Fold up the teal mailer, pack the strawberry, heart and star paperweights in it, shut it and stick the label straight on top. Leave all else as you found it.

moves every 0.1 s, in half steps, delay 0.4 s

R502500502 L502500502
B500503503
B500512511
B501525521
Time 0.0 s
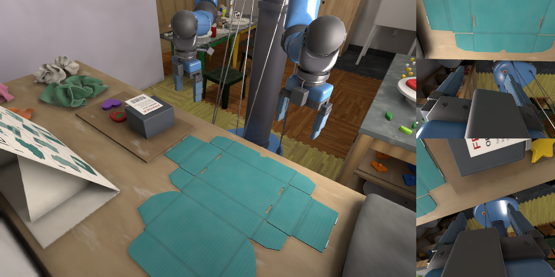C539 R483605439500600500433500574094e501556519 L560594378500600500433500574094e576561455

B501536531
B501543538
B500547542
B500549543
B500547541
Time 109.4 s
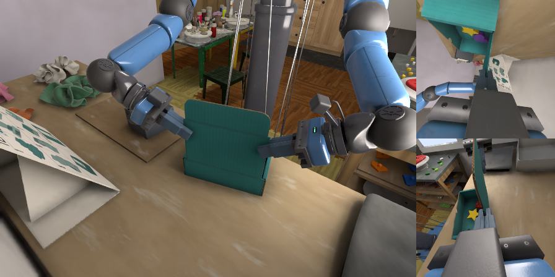C539 R491587361583549473468501405004e479538451 L529587348419550531464500407004e595536409

R517514537449504516500 L510514540451498519500
R515518535449504516500 L510518538451498519500
R514520530455502515500 L509520534457498518500
R512518524462502512500 L506518527465498515500
R509514518472502508500 L503514519476498510500
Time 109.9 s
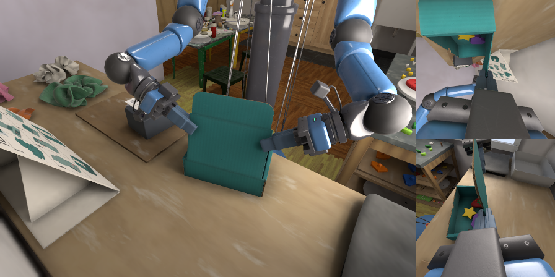C539 R494589369576547455469464412005e487553470 L532589355413547513467463413004e600551429

R506510511483502503500 L502510512487498506500
L499506508495498503500
L499502506500498502500
R504502501
hold
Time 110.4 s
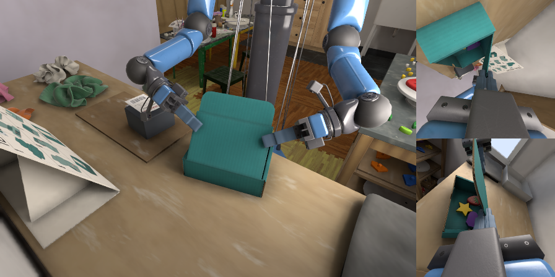C539 R496592374571540442475437426005e493558481 L534592360408539500473437428004e603557441

R504502501498502498518
hold
hold
L497502504
hold
hold
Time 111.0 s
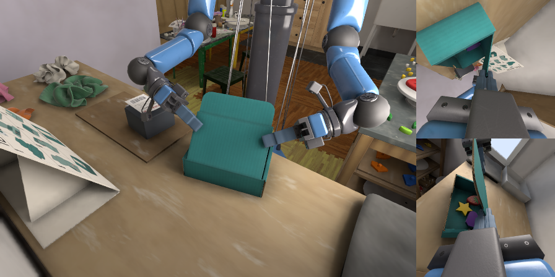C539 R496593374570539441475436427014e493558482 L534592361408539499474435428004e604558443

R495498505
R476498512500500500497
R453500519
R438498523500502498500
R442492523507508497500
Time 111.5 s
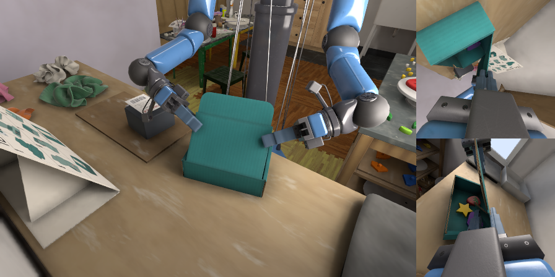C539 R496593374570539440474436428023e494558483 L534592361408539499474436428004e603558443

R468476513522526489500
R494460501537544481500
R507452497544550478500
R509452497544552476500
R507454497544554476500
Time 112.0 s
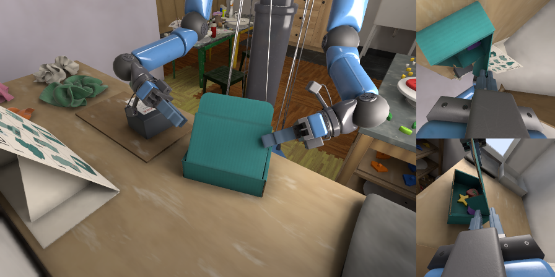C539 R483590379566541437465443426020e491559485 L534592361408538499474436428004e604558443

R504454499544554476503
R504452499544554476500
R508454501544554474500
R514456500544552474500
R527464498546552477500
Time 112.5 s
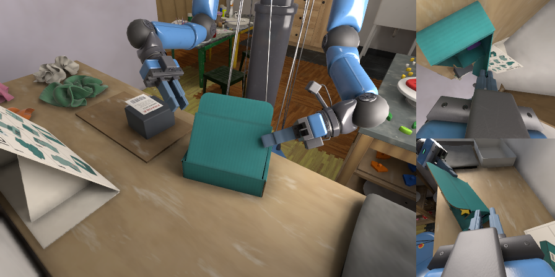C539 R484578378545556430425481437020e497561490 L534592361408538499474435428004e603558443

R560482489544550478500
R594498480542550478500
R613506477542548478500
R619508478538544479500
R618512480529534484500
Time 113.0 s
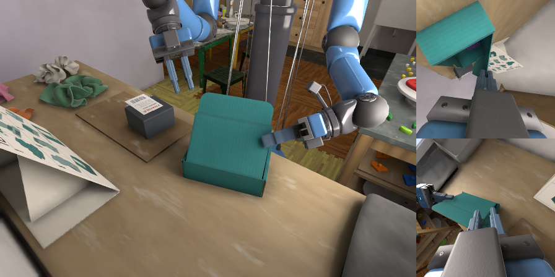C539 R489566377526577441403519482023e498559483 L534592361408538499474436428004e603558443

R614514485518522489500
R595514490509512495500
R570512495
R535506497
R510502502
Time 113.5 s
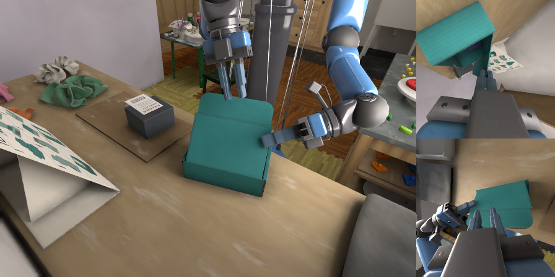C539 R520569370520589460410533528023e506554468 L534592361408538499474436428004e603558443

hold
hold
hold
hold
hold
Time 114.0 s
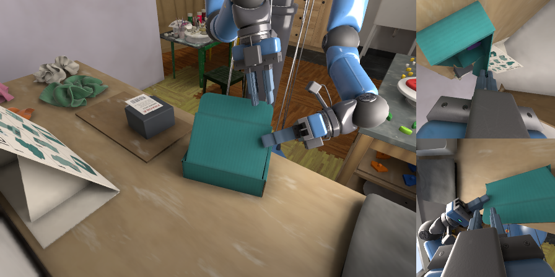C539 R532570369520590461411533532023e512553466 L534592361408538499474436428004e603558443

hold
R504516525500494500477 L501504504498500502500
R509534546500490500500 L501504506496500501500
R514554555500492500500 L503506507494500501500
R516568553 L503506507493500503500
R518568543 L501504504491498503500
R514560528 L499504504489494504500
